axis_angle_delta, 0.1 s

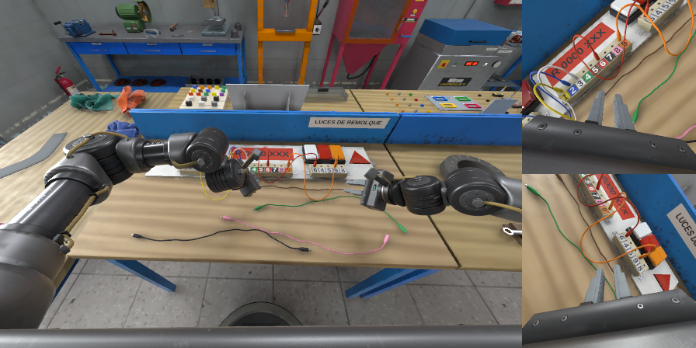R 509 -302 118, 63 37 -68, 77 -34 54, 17. L 548 21 116, 58 -30 -75, -75 -56 -36, 17. Base. Head 0 49. Camera 128 -1 620, 66 0 -75, -1 -100 0

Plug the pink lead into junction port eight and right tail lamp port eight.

right position: -2.9 -2.9 -0.3; rotation: -0.69 0.27 0.67 18.0
left position: -2.2 2.5 -0.1; rotation: 0.68 0.48 -0.55 15.5
base: 0.0 0.0 0.0
